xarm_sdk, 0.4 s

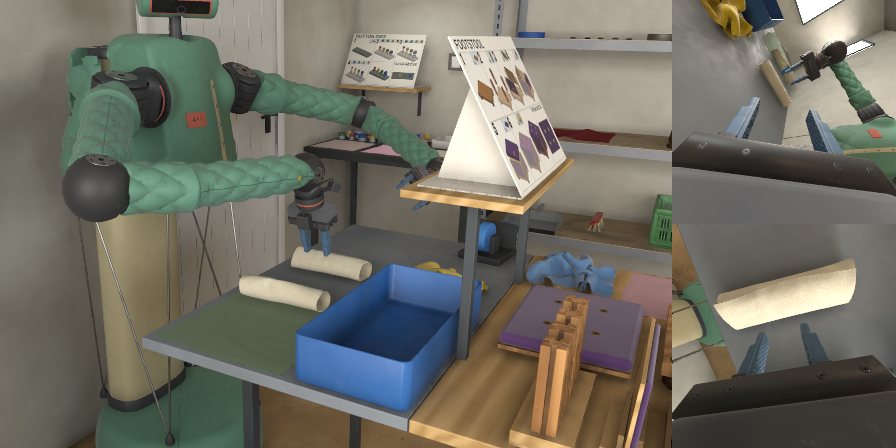R 573 -109 873, 1 26 -97, 100 -3 0, 45. L 660 265 937, -9 -98 -18, -65 -8 76, 66. Base. Camera 1311 -1423 1385, -44 85 -28, 88 47 2
right.set_servo_cartesian([572.5, -109.3, 873.4, 179.8, -14.8, 88.3])
right.set_gripper_position(348)
left.set_servo_cartesian([660.5, 265.1, 937.5, 103.5, -38.7, -14.0])
left.set_gripper_position(509)
base.move(0.0, 0.0, 0.0)

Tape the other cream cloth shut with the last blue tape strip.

right.set_servo_cartesian([572.5, -109.5, 873.3, 179.9, -14.8, 88.3])
left.set_servo_cartesian([721.3, 340.3, 930.4, 101.4, -21.9, -11.0])
left.set_gripper_position(451)
base.move(0.0, -0.1, 0.0)
